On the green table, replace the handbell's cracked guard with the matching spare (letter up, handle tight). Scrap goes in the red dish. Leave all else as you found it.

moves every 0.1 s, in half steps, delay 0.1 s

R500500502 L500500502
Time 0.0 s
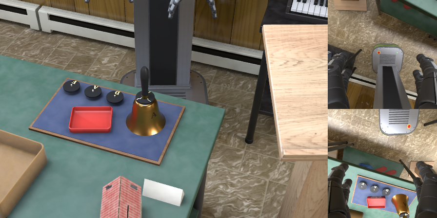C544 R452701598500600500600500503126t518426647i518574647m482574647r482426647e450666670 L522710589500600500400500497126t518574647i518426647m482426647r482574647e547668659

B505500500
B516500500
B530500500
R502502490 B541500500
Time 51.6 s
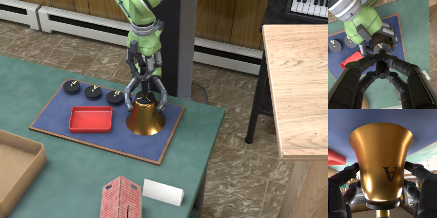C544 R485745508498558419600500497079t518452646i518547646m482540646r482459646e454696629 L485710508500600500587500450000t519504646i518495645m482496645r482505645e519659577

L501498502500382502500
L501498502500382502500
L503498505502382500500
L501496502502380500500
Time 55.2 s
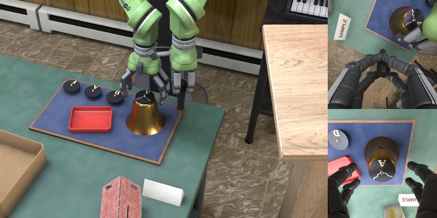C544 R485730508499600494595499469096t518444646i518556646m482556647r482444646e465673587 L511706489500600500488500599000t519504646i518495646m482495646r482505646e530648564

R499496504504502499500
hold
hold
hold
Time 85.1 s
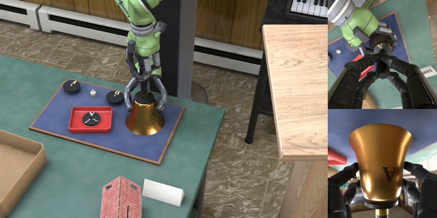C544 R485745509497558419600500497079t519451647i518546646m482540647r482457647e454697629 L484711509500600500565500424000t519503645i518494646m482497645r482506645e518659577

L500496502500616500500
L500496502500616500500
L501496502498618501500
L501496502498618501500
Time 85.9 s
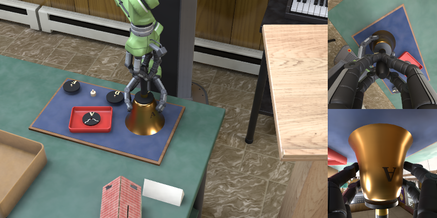C544 R485745509497558419600500497079t519451647i518546646m482540647r482457647e454697629 L484711509500600500419500442000t519503645i518494646m482497645r482506645e519654578

L499496504500618500500
L499496504500618502500
L500496502498618501500
L501496502498616500500
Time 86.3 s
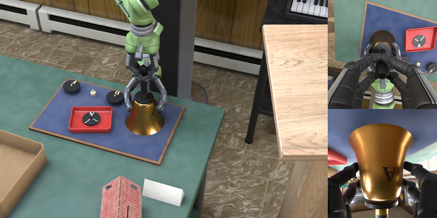C544 R485745509497558418600500497079t519451647i518546646m482539647r482457647e454697629 L484711509500600500402500521000t519503645i518494646m482497645r482505645e519652578

L501496502500616500500
L499496504500610500500
L500496502500572500500
hold
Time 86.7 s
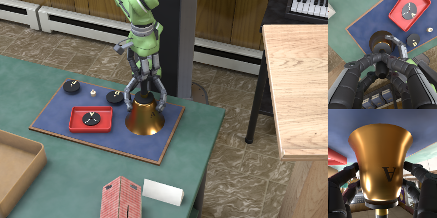C544 R485745509497558418600500497079t519451647i518546646m482539647r482457647e454697629 L484711509500600500446500584000t519503645i518494646m482497645r482505645e519649578

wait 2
Lt500473481i500540469m500538470r500461470
L501496502500494500500t500487492i500524485m500522486r500477486
L501496502500486500500t500505500i500501498m500498499r500500499
L501496502500474500500t499511501i500492500m500489501r500508501
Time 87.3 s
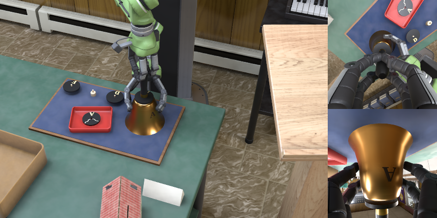C544 R485745509497558418600500497079t519451647i518546646m482540647r482457647e454697629 L484711509500600500449500586000t519503645i518494646m482496645r482506645e519648578

L501496502500440500500i500492501r500508501
L501496502500406500500
L503500503500386500500t500503501
L503500503500384500500
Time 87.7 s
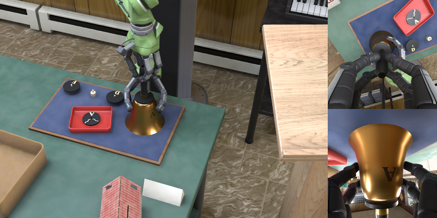C544 R485745509497558418600500497079t519451647i518546646m482540647r482457647e454697629 L484710509500600500420500560010t518513646i518487646m482487646r482513646e519649578

L501500502500384500500
L501498502500384500500
L501498502500384500500
L501498502500384500500
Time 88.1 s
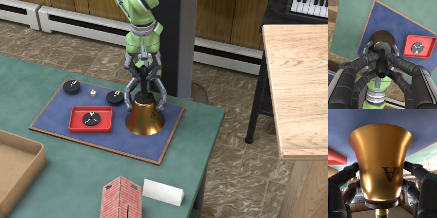C544 R485745509497558418600500497079t519451647i518546646m482540647r482457647e454697629 L484710509500600500402500482013t518515647i518486647m482486646r482514647e519653578

L501500502500384500500
L501500502500384500500
L501500502500382500500
L501498502500382500500
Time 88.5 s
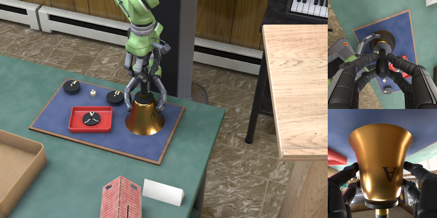C544 R485745509497558418600500497079t519451647i518546646m482540647r482457647e454697629 L484711509500600500447500415013t518515647i518486647m482486646r482514647e519656578

L501498502500384500500
L501498502500384500500
L503498503500384500500
L501498502500384500500
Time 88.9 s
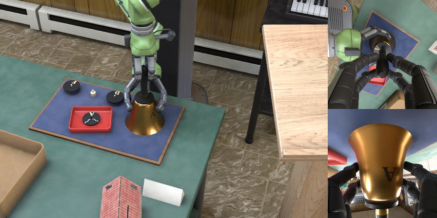C544 R485745509497558418600500497079t519451647i518546646m482540647r482457647e454697629 L484710509500600500527500404013t518515647i518486647m482486646r482514647e518658578

L501498502500384500500
L501498502500384500500
L503500503500384500500
L501498502500384500500
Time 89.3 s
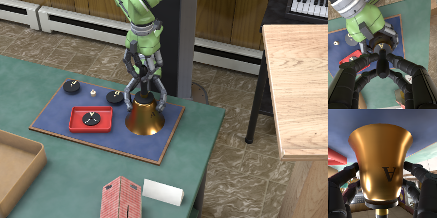C544 R485745509497558418600500497079t519451647i518546646m482540647r482457647e454697629 L484710509500600500589500455013t518515647i518486647m482486646r482514647e518659577

L501498502500384502500
L501498502500384502500
L501500502500384500500
L501498502500384500500
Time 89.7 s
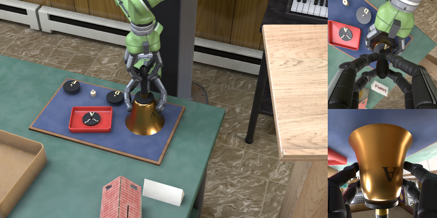C544 R485745509497558418600500497079t519451647i518546646m482540647r482457647e454697629 L484710509500600500594500535013t518515647i518486647m482485646r482514647e518661577

L501498502500384500500
L503500503500382502500
L502498500500382502500
L502498500500392500500
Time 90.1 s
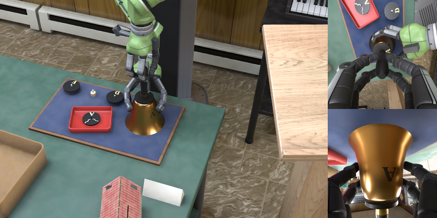C544 R485745509497558418600500497079t519451647i518546646m482540647r482457647e454697629 L484711509500600500537500593013t518515647i518486647m482485646r482514647e518661577

L501498502500430500500
L501498504500472500500
hold
hold
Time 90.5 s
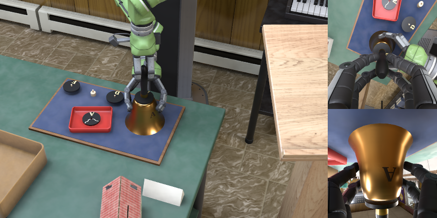C544 R485745509497558418600500497079t519451647i518546646m482540647r482457647e454697629 L484711509500600500486500599013t518515647i518486647m482485646r482514647e518661577

Lt500497500i500503500m500502500r500497500
Lt500495500i500505500m500504500r500495500
Lt500495500
Lt500495500i500505500m500504500r500495500
Lt500495500i500505500m500504500r500495500
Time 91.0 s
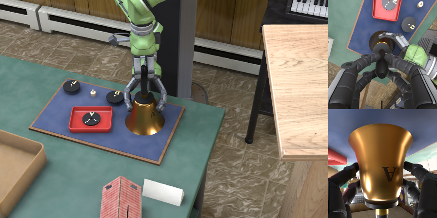C544 R485745509497558418600500497079t519451647i518546646m482540647r482457647e454697629 L484710509500600500486500599005t518510647i518489647m482488646r482510647e518661577

Lt500495500i500505500m500504500r500495500
Li500504500m500505500r500499500
L501500502500508500500m500505500
L501500502500524500500t500492497i500511495m500510496r500489495
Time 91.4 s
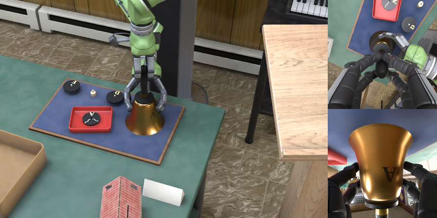C544 R485745509497558418600500497079t519451647i518546646m482540647r482457647e454697629 L484710509500600500486500599000t518506647i518493647m482491647r482508647e518661577

L501500502500560500500t500479488i500529482m500527483r500470482
L501500502500594500500t500469478i500543466m500540468r500457467
L501498502500612500500t500467475i500546461m500543464r500455462
L501496502500616500500t500468476m500542465r500456463
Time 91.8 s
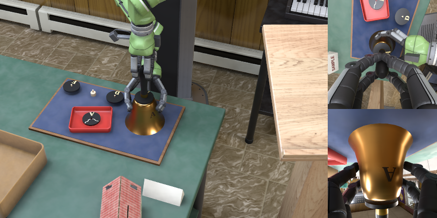C544 R485745509497558418600500497079t519451647i518546646m482540647r482457647e454697629 L484711509500600500525500597000t519503646i518494647m482495645r482504646e518661577

L501496502500618500500t500469477r500457464
L500496502500618500500
L500496502500618500500
L501496502500616500500
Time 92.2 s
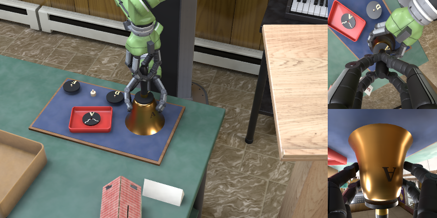C544 R485745509497558418600500497079t519451647i518546646m482540647r482457647e454697629 L484711509500600500588500547000t519503646i518494647m482495645r482504645e518660577

L501496502500616502500
L501496502500616500500
L501496502498616500500
L499496504498618500500
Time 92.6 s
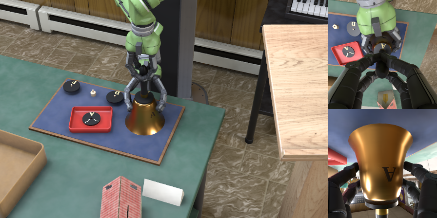C544 R485745509497558418600500497079t519451647i518546646m482540647r482457647e454697629 L484711509500600500594500467000t519503646i518494647m482495645r482504645e518659577

L501496504500618500500
L501496502500618500500m500541466
L501498502500616500500
L501496502500616500500
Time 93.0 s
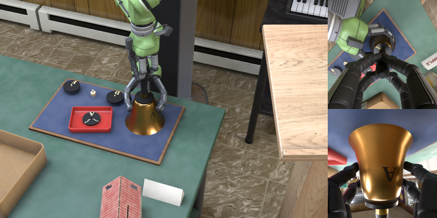C544 R485745509497558418600500497079t519451647i518546646m482540647r482457647e454697629 L484711509500600500538500408000t519503646i518494647m482495645r482504645e518658578

L501496504500616500500
L501496502500616500500
L501496502500618500500
L501496502498618500500
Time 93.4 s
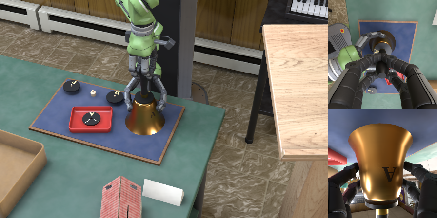C544 R485745509497558419600500497079t519451647i518546646m482540647r482457647e454697629 L484711509500600500459500409000t519503645i518494647m482495645r482504645e519656578

L501496502498616501500
L501496502500616500500
L501496502500618500500
L501496502500618500500
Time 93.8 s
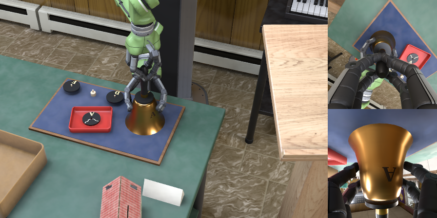C544 R485745509497558418600500497079t519451647i518546646m482540647r482457647e454697629 L484711509500600500405500469000t519503645i518494647m482495645r482504645e519653578

L501496502500616500500
L501496502500616500500
L501496502500616502500e500492498
L501496502500610500500
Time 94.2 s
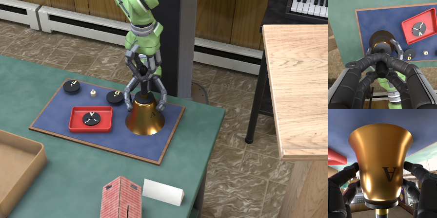C544 R485745509497558418600500497079t519451647i518546646m482540647r482457647e454697629 L484711509500600500413500550000t519503645i518494647m482495645r482504645e519650578

L501496502500572500500
hold
Lt499471479i500543465m500539469r500459467
Lt499476485i500537474m500533478r500466476
